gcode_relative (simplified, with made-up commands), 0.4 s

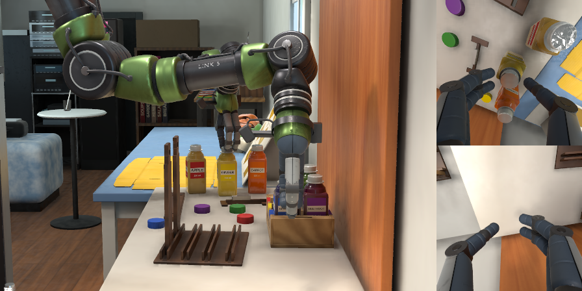R 568 -390 161, 1 7 -100, 7 100 7, 32, tips 0 -25 145, 12 24 147, -12 24 146. L 456 375 141, 2 -7 -100, -36 93 -7, 45, tips 0 32 146, 12 -31 147, -12 -31 147. Base. Camera 475 -1487 425, -2 99 -15, 100 2 0

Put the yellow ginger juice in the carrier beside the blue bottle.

T1 G91 G1 X0.0 Y0.0 Z0.0 A0.0 B0.0 C0.0 S31.4
T2 G91 G1 X0.4 Y0.0 Z-3.0
